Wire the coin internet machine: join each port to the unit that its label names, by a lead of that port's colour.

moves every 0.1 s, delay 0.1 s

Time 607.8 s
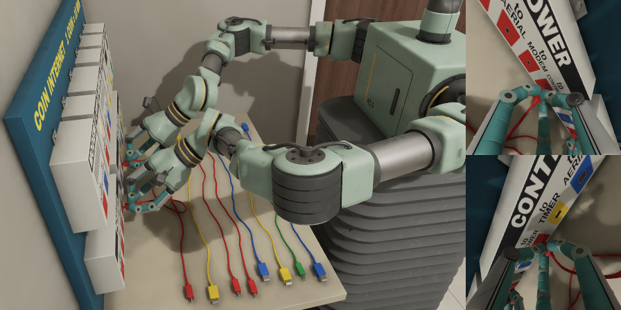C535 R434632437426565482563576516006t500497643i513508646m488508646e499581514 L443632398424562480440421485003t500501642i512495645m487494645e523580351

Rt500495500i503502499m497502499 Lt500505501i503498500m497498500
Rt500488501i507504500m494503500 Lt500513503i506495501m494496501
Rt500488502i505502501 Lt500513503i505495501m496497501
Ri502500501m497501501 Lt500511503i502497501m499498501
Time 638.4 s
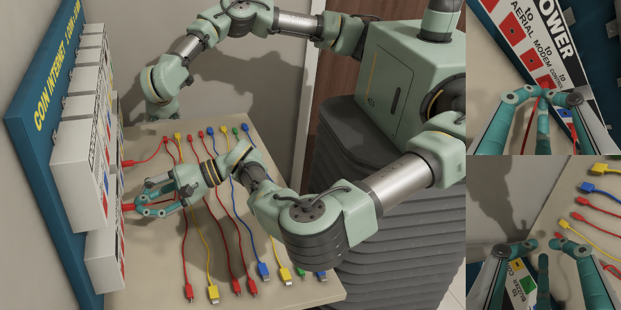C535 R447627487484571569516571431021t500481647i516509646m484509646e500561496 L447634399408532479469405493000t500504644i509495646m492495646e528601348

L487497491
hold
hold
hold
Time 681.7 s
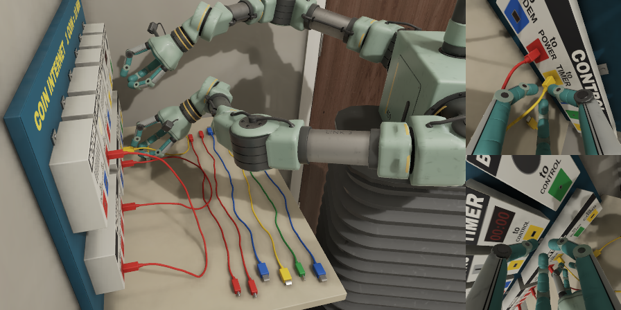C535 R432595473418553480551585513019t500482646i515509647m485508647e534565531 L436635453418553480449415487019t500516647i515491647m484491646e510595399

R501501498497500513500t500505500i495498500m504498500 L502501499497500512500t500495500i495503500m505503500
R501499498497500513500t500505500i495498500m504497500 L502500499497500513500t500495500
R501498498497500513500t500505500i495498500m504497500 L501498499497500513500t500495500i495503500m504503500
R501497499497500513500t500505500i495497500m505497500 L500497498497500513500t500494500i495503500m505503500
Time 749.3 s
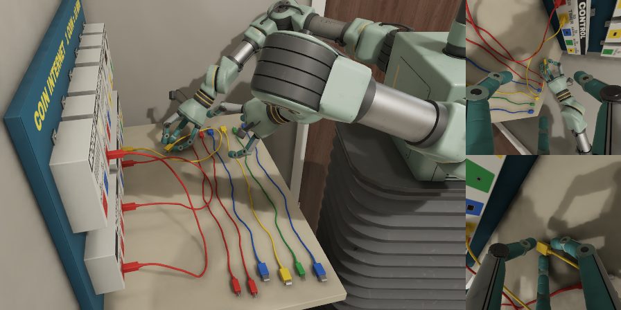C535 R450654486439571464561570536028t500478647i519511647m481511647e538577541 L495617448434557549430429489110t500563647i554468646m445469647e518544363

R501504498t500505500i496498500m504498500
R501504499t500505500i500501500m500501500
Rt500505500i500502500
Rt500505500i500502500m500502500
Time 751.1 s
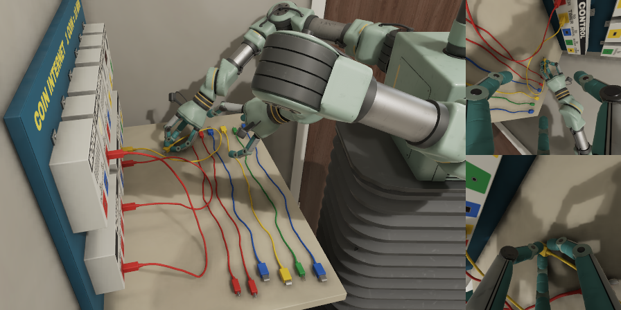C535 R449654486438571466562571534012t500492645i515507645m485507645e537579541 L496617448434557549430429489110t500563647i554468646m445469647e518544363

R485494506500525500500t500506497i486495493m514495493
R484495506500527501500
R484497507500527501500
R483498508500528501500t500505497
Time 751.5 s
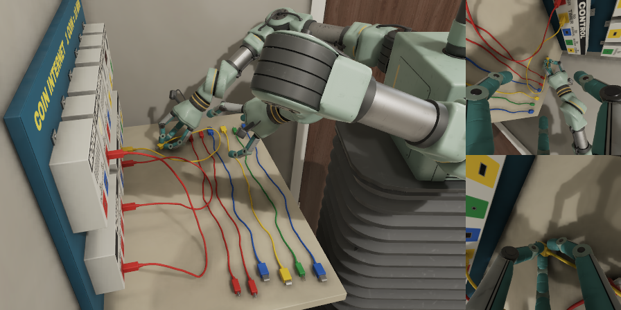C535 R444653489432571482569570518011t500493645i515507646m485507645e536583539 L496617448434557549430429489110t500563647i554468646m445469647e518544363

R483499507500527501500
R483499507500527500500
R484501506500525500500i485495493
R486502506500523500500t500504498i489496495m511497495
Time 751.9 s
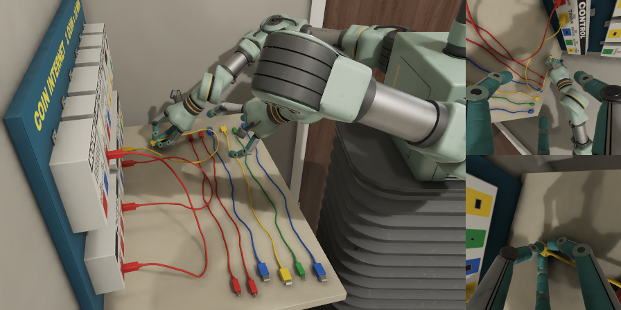C535 R439653492429571501571571498011t500493645i515507646m485507645e531586534 L496617448434557549430429489110t500563647i554468646m445469647e518544363

R490501504501517500500t500501500i496499499m504499499
R496497502t500499500i501500500m499500500
R502487500t500498500i502501500m498501500
R507477499500500500500t500497500i503502500m497502500
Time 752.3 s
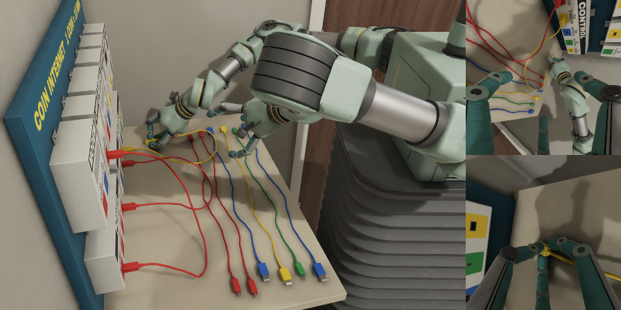C535 R435654494431571516569571484013t500492645i516508646m484507646e527587527 L495617448434557549430429489110t500563647i554468646m445469647e518544364

R510476500500493501500t500495500i503502500m497502500
R513480502500486501500t500490501i503503500m497503500
R514489504500481500500t500490501i500501500m499502500
R513494505500477500500i500501500m501501500
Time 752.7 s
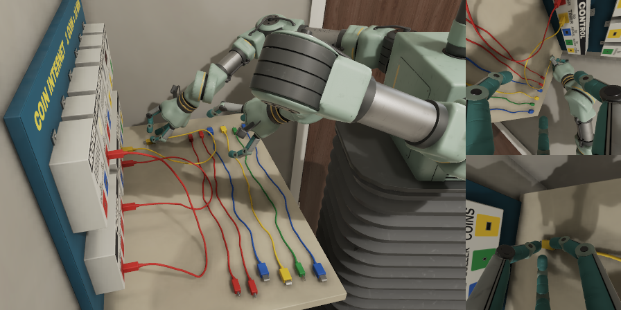C535 R437648494430571513569571487022t500486645i519510646m481509646e529584530 L496617448434557549430429489110t500563647i554468646m445469647e518544364

R513497506500476500500t500496501m501500501
R513498506500476500500m501500501
R513498506500476500500
R512498505500477500500
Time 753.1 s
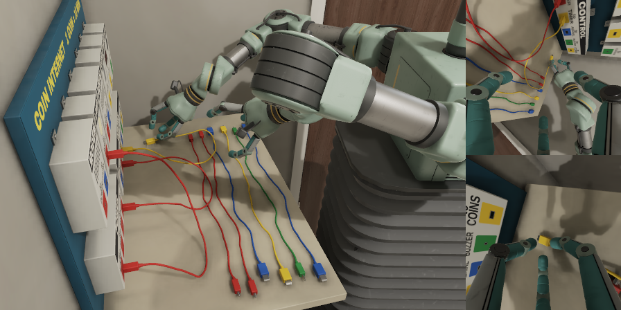C535 R441647496429571497571571504027t500479647i519510646m481510647e535582539 L496617448434557549430429489110t500563647i554468646m445469647e518544363

R510497505500480500500
R508497504500483501500
R506497503
R504498501500493500500
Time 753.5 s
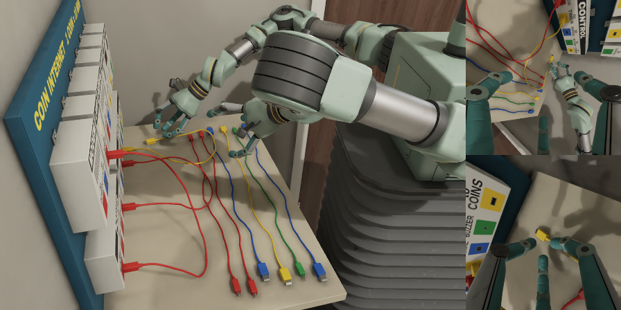C535 R444647497432571481568571519027t500478647i519510646m481511647e540580544 L496617448434557549430429489110t500563647i554468646m445469647e518544363

R503498499500497500500
hold
hold
hold
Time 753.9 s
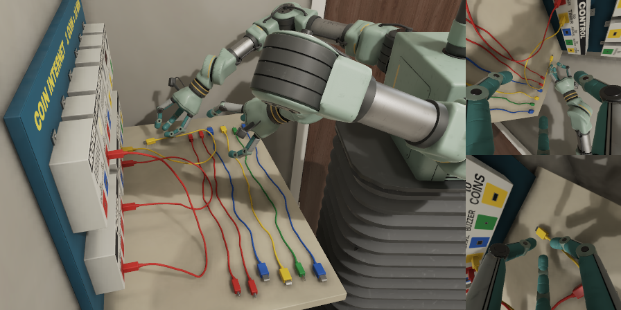C535 R444647497433571477567571523027t500478647i519510646m481511647e541579544 L496617448434557549430429489110t500563647i554468646m445469647e518544363

R494505498500497500500
R486510497500494500500
R478515496500493500500
R476516494500494501500e476506475
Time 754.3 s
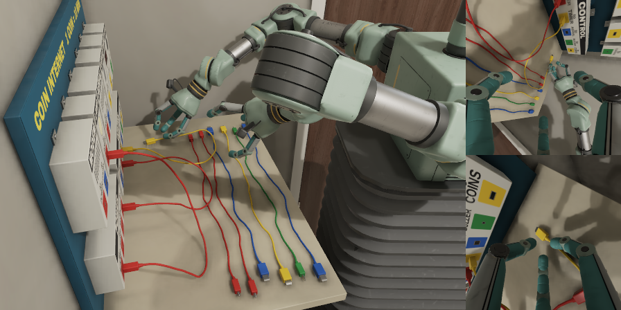C535 R442649497434571475566571525027t500478647i519510646m481511647e539580543 L496617448434557549430429489110t500563647i554468646m445469647e518544363

R480513494e480507478
R486510494500498501500
R492505496
Rt500504500i497499501m504498500
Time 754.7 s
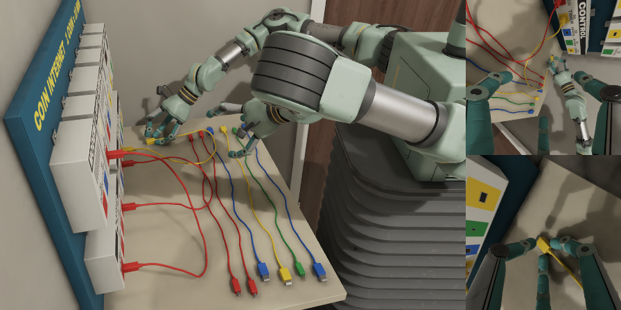C535 R436654495435570472565571528027t500478647i519510646m481511647e534581537 L495617448434557549430429489110t500563647i554468646m445469647e518544363

R500502498t500505500m505498500
R501504498t500505500i496498500
Rt500505500i495498500m505498500
Rt500505500i500502500m500501500
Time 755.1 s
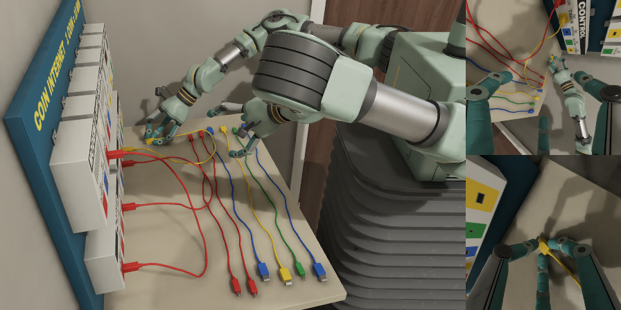C535 R435654495435570472565571528018t500483647i516507646m485507647e533582536 L496616448434557549430429489110t500563647i554468646m445469647e518544363

R502502498t500505500i500503500
Rt500505500
R502502498t500505500
Rt500505500
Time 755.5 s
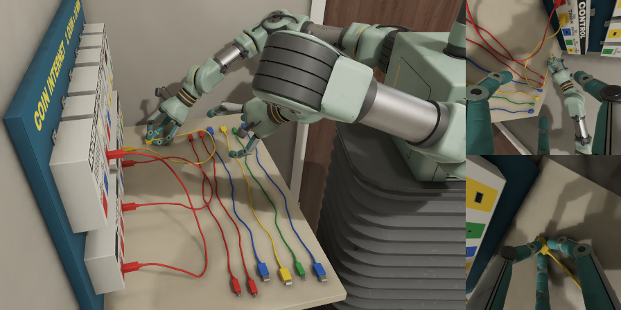C535 R435655495435570472564571528014t500490647i516506646m485506646e533583536 L496617448434557549430429489110t500563647i554468646m445469647e518544363

Rt500501499i499502500m501502500
Rt500505496i492499497m508498497
Rt500510494i486495494m514494493
Rt500512493i483494492m517493491
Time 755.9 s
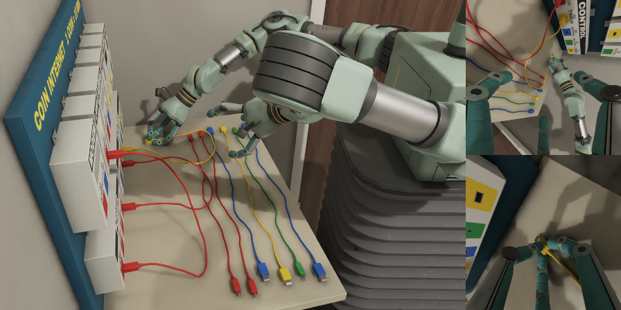C535 R435655495435570472564571528011t500492646i516506645m486506646e533583536 L496617448434557549430429489110t500563647i554468646m445469647e518544363

Rt500510495
hold
R504499499501500499500
R512491501501500498500
R522482503502501496500
R538471506503502493500
R550464506504503489500t500507496i483494491m517494491
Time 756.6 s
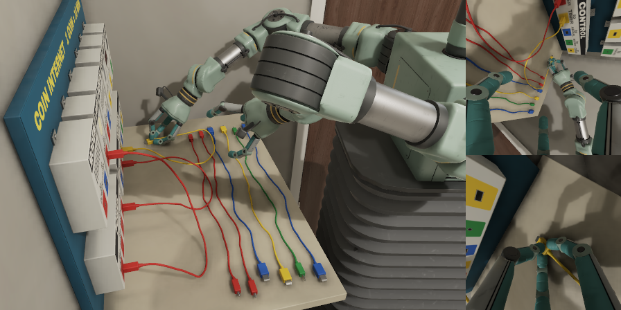C535 R437654496436571472565570528008t500495645i515506645m487505645e534581537 L495617448434557549430429489110t500563647i554468646m445469647e518544363

R560461504506505485500t500504498
R564460500507507481500t500503498i482495491m518495491
R564459495507508480500e518462510
R561455492507509481500i482496491m518496491e515462505
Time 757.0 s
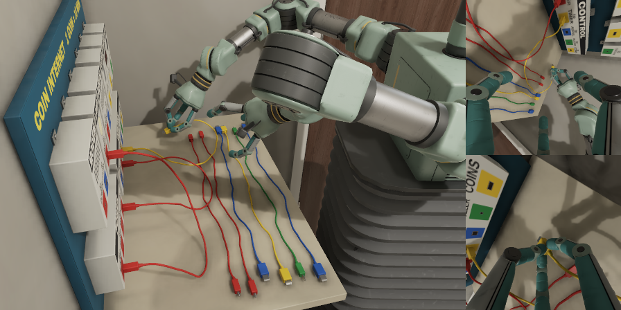C535 R452644498444580478575560528006t500497644i515505645m487505645e541570544 L496617448434557549430429489110t500563647i554468646m445469647e518544363

R551448487505509487500e514461502
R538439483502508494500e513459498
R523433479500507502500m518497491
R510429477498505508500t500503499i481497491
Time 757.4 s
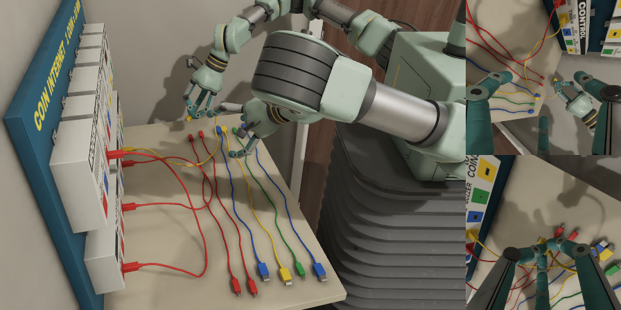C535 R468630495455588488585547524006t500497643i515505645m487505645e547558546 L495617448434557549430429489110t500563647i554468646m445469647e518544363

R499428476497503512500
R490429476496501515500t500502499i482497491m518497491
R480432476496499518500i482497491m518498491
R471436476496498520500
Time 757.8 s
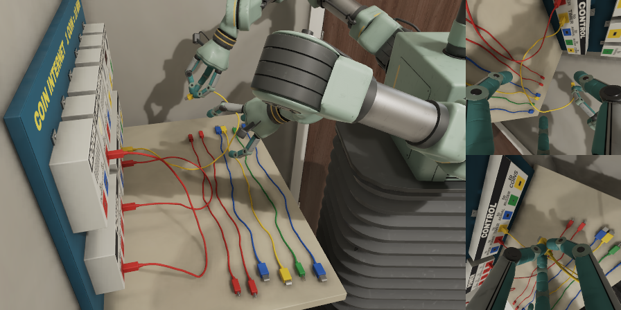C535 R469609489446583487581555519006t500497644i515506645m487505645e550548545 L496617448434557549430429489110t500563647i554468646m445469647e518544363

R460445475495497521500e488492486
R451456475495498520500m519498491
R446475475496499517500t500501500i481497491
R444492476497500512500m519497490
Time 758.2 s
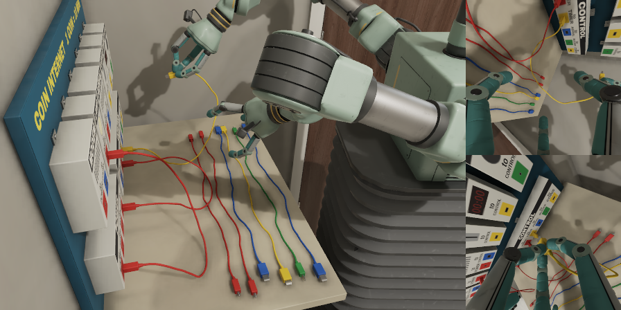C535 R459591481431570482568571517006t500497644i515506645m487506645e548545542 L496617448434557549430429489110t500563647i554468646m445469647e518544363

R448505479i481498491
R453511483
R461511487500501502500t500500499i481498490
R469509490500501501500t500499500m520498490
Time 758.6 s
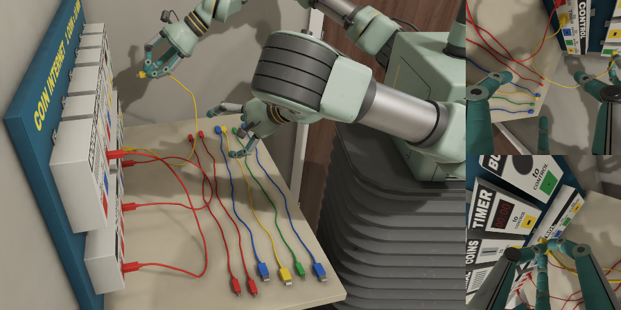C535 R442590475425563481561578515007t500497644i515506645m487506645e539548534 L495617448434557549430429489110t500563647i554468646m445469647e518544363

R480505494
R490502496
Ri480498490
hold
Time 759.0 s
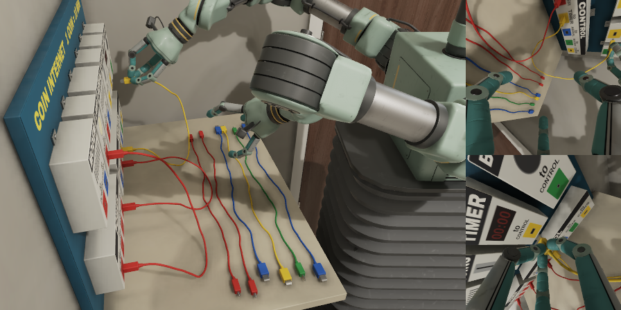C535 R434593473424562481561578515007t500496644i515506645m487506645e533550528 L496617448434557549430429489110t500563647i554468646m445469647e518544364

hold
hold
hold
R498498498499501505500
R495498497499502509500
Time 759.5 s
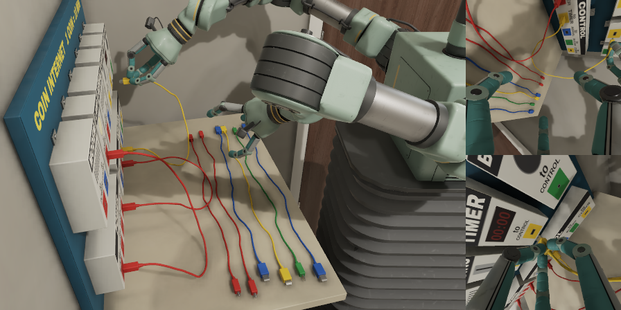C535 R433593473424562481560578515007t500496644i515506645m487506645e533550528 L496617448434557549430429489110t500563647i554468646m445469647e518544364

R492498496498502509500m520497489
R491497496499501507500
R491498496
R492498496
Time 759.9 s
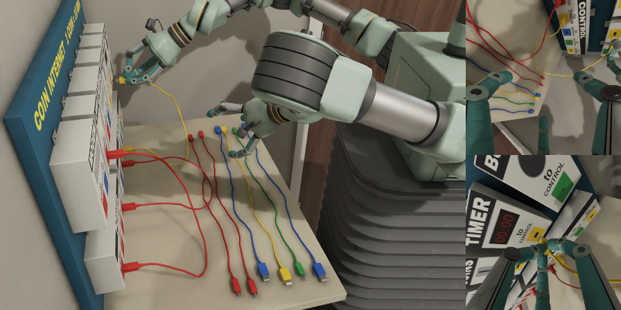C535 R431593472419556482554583513007t500496644i515506645m487506645e532553528 L496617448434557549430429489110t500563647i554468646m445469647e518544364

R493498497
R494498497
R495498497
R495498498t500507496i485494493m515493492
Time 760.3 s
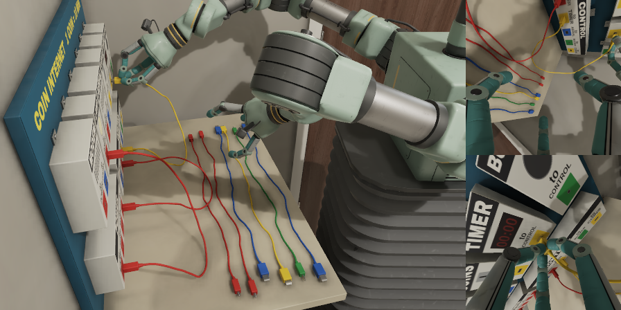C535 R428593472418555482553584513007t500496644i515506645m487506645e531553527 L496617448434557549430429489110t500563647i554468646m445469647e518544364

hold
hold
R497500499t500504498i484494492
hold
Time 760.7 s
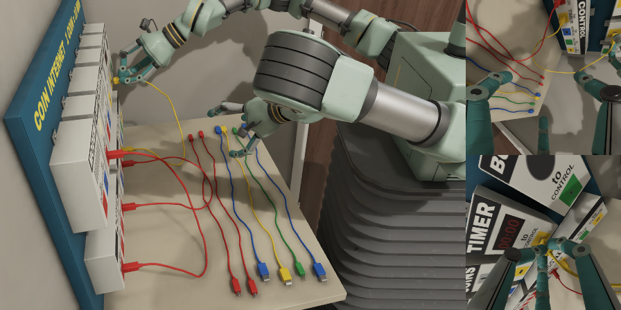C535 R428592471418555482553584513005t500499643i515506645m487505645e530553526 L496616448434557549430429489110t500563647i554468646m445469647e518544364

Ri484495492
hold
Rm516494492
R497501498
Rm515494492
R496501498t500503498i483495492
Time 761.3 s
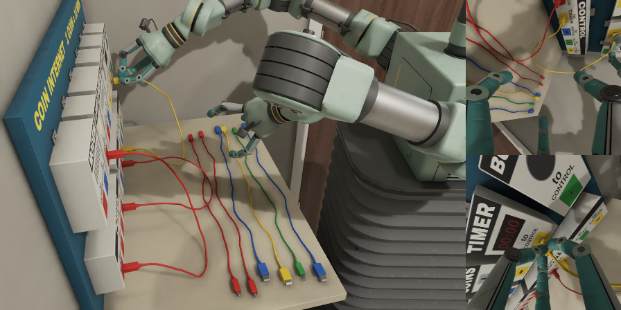C535 R427592471418555482553584513005t500499643i515506645m487506645e530553526 L496617448434557549430429489110t500563647i554468646m445469647e518544363

R495501498
Ri484495492m516494492
R494501498
hold
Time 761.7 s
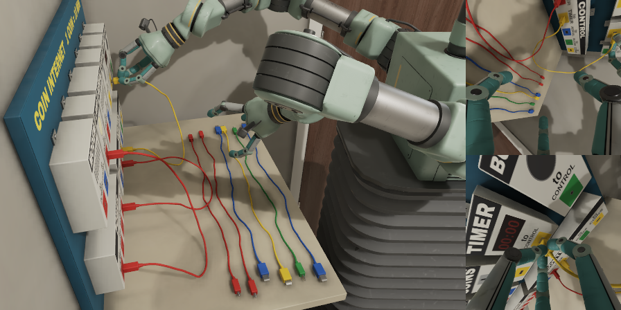C535 R427592471418555482553584513005t500499642i515506645m487506645e530553525 L496616448434557549430429489110t500563647i554468646m445469647e518544363

Rt500502499
hold
Ri484495493m516495492
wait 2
Rt500501500m517495492 L493500502504500502500t500503500i503499500m498498500
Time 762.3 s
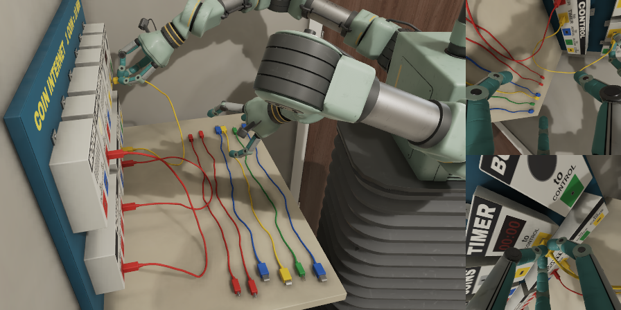C535 R427592471418555482553584513005t500500642i515507645m487506645e530553525 L496616448434557549430429489110t500563647i554468646m445469647e518544363

L486499506509499503500
Ri483495492 L477499511515499505500t500505500i505497500m496497500
L470498515519499507500t500503500i502498500m497499500
L466499517522499509500t500505500i504497500m495497500e486554487
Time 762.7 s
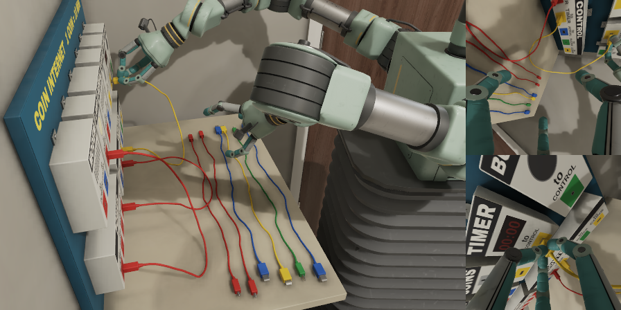C535 R427592471418555482553584513005t500500642i515507645m487506645e530553525 L493616450432552552432428484116t500566647i557467647m443467647e516549362

Ri483496492 L463499518524498509500t500503500i502499500m497499500
L463499518524498509500t500505500i504498500m496498500
L462499518525498509500t500503500
Rm517495491 L462499519525498510500
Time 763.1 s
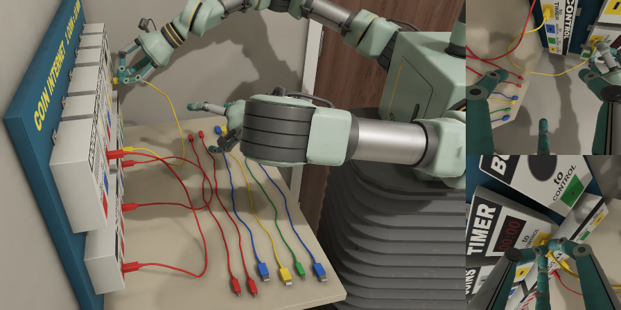C535 R427592471418555482553584513005t500500642i515507645m487506645e530553525 L482616456428533560439429466125t500571647i561465647m439465647e512565358

Rt500499500 L462499519525499510500
L462499519525499510500e500558508
L463499519525499510500e502555514
Ri482496492m518495492 L463499520525498509500e503551522
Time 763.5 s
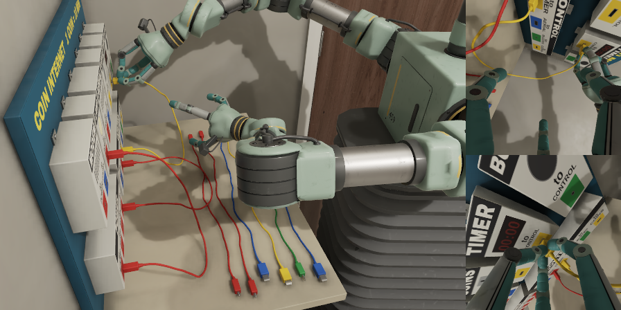C535 R427592471418555482553584513005t500499642i515507645m487506645e530553525 L470615462424510565446434448129t500573647i563464647m437464647e511583358

L463499520524498509500e505550528
L463499520524498509500
L462498520524498510500
Rm518495491 L461498521524499509500
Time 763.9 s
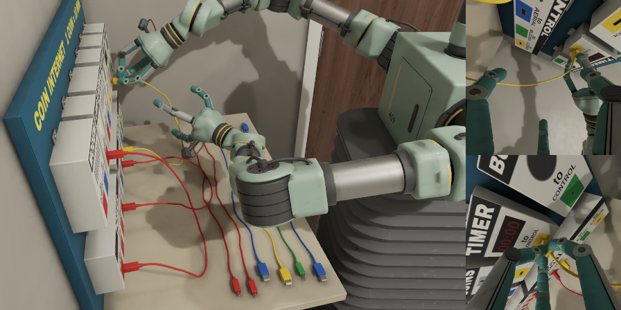C535 R427592471418555482553584513006t500499642i515507645m487506645e530554525 L459614468423487563453445431129t500573647i563464647m437464647e512598365

Rt500500501 L459497523522499509500
L459495525516499506500
L459492527
Rm518496491 L463490525
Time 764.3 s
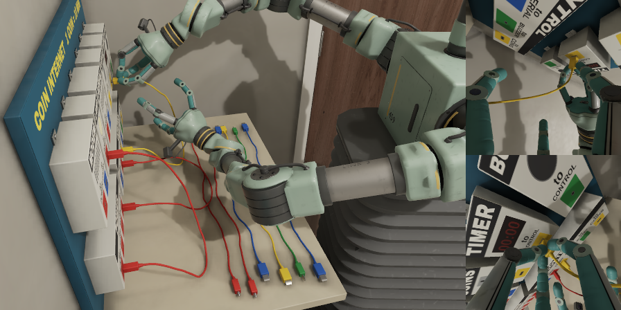C535 R427592471418555482553584513006t500499643i515507645m487506645e530553525 L447613475425466557458458419129t500573647i563464647m437464647e516610380

L467489523
L473491517
L480492513
L487494507500500500500
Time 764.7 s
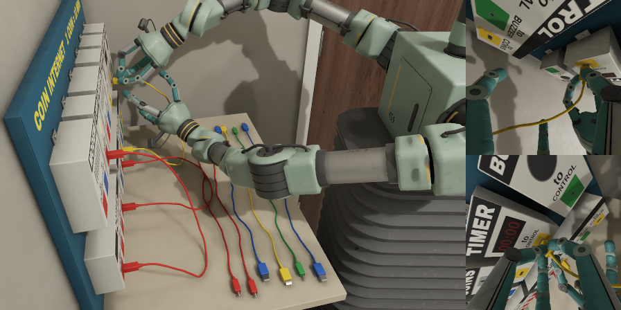C535 R427592471418555482553584513005t500499643i515507645m487507645e530553525 L436610483425463555459460418129t500573647i563464647m437464647e519608396

hold
Rt500499500
Rm519496491
Ri482496491
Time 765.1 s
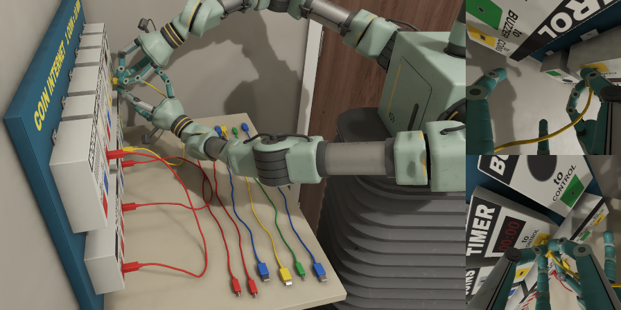C535 R427592471418555482553584513006t500499643i515507645m487507645e530553525 L433609485425463555459460418129t500573647i563464647m437464647e521607402

hold
Rt500502499i479494489m522494488
Rt500505498i475492486m526492485 L501497498
R496501498t500506497i475491485m526491484 L500495498
R496501497i474491485m526492485 L500494497
R495501497t500504497 L500494497
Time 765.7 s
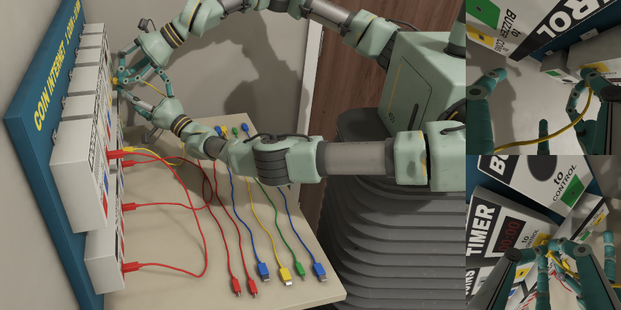C535 R426592471418555482553584513005t500500642i515507644m487506644e530553525 L433609485425463555459460418129t500573647i563464647m437464647e521607402

Ri475492486 L500495497
Rt500504498 L500496497
L500497497
Rt500503498
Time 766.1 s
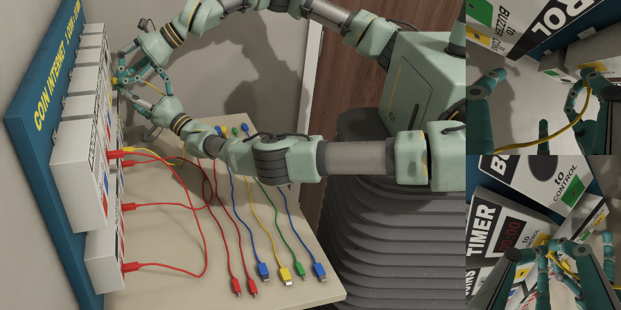C535 R426592471418555482553584513005t500500642i515507644m487507644e529553525 L433607485425463555459460418129t500573647i563464647m437464647e520606401

Ri475492485
hold
hold
hold
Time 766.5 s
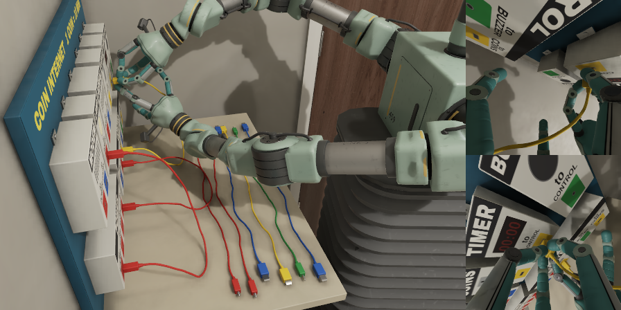C535 R426592471418555482553584513005t500500642i514507644m487506644e529553525 L432607484425463555459460418129t500573647i563464647m437464647e520606401

Rt500503499
L500499498
hold
Rm526492484
R495502498
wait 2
R496502498t500502499i475493486
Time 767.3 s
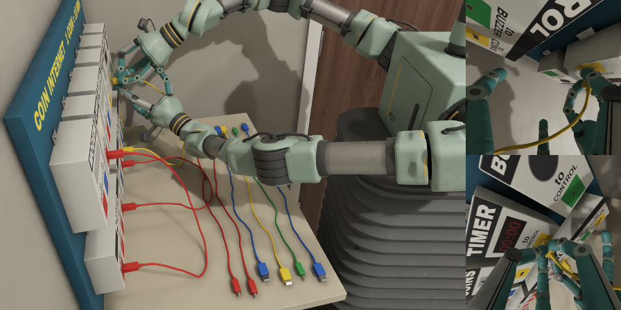C535 R426592471418555482553584513005t500500642i514507644m487507644e529553524 L432607484425463555459460418129t500573647i563464647m437464647e520606401

R497502498m525493485 L501498499
R498503498500500501500i476493487 L502498499
Rt500501500m525493486
Ri476494487
R498502497
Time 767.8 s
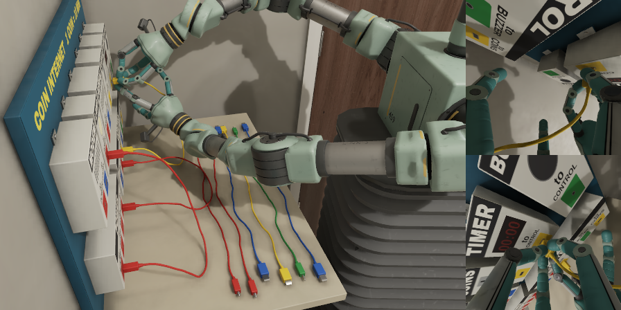C535 R426592471418555482553584513005t500500643i515507644m487506644e530554525 L433607485425463555459460418129t500573647i563464647m437464647e520606401

Rm525494486
hold
hold
Rt500501499
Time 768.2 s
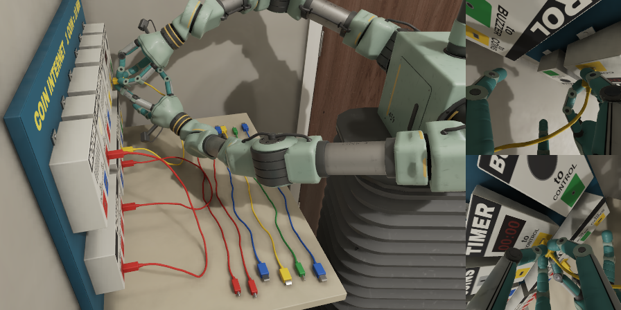C535 R426592471418554482553584513005t500500643i515507644m487506644e530554525 L433607485425463555459460418129t500573647i563464647m437464647e520606400

hold
L502497498
hold
R498501498
hold
Rt499500500 Lt500501499
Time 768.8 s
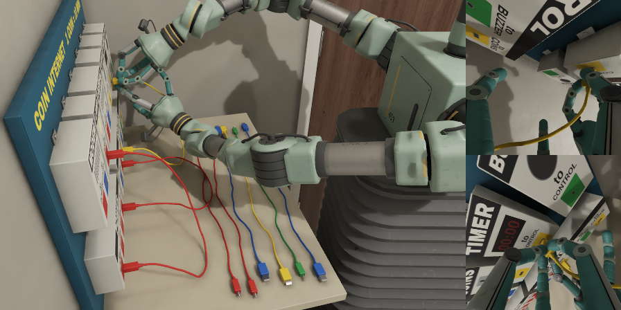C535 R426593471418554482553584513005t500499642i515507644m487506644e530554525 L433607484425463555459461418129t500573647i563464647m437464647e519606400

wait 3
R499500498 Lt500501500
R500499498500500501500
R500498498499500502500i483494491m519495490
Ri493499498m507498497
R500499499499500503500t500499500i500501500m500501500
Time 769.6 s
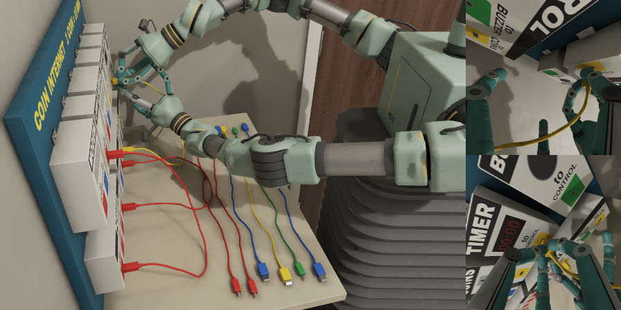C535 R427592471418554481552584512005t500499643i515506644m487506644e530554526 L433607484425463555459461418129t500573646i563464647m437464647e519606400

Rt500498500i501501500m498501500
R500500499500500503500t500496500i502502500m498502500
Rt500495500i503502500m497502500
R502498499500500502500t500485502i508506501m493505501
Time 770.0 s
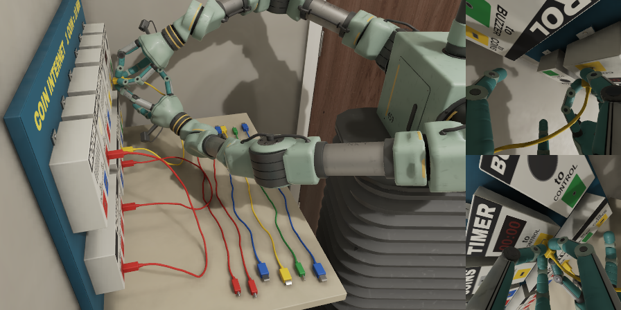C535 R426592471417552481550586512010t500497643i517508645m484507645e530555526 L432607484425463555459460418129t500573646i563464647m437464647e519606400

Rt500484503m493505501 Lt500501501
Rt500487503i503503501m497503501
Ri498500501m501500501
Rt500497501i496498501 Lt500501500
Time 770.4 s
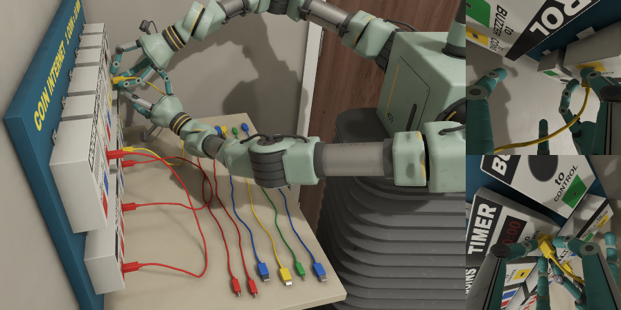C535 R426592471416550481549586512032t500480645i524513646m478512646e530555527 L433607484425463555459460418129t500573647i563464647m437464647e519606400

hold
R503498499i498499500 Lt500501499
R507497499500499501500
R511497500499498502500
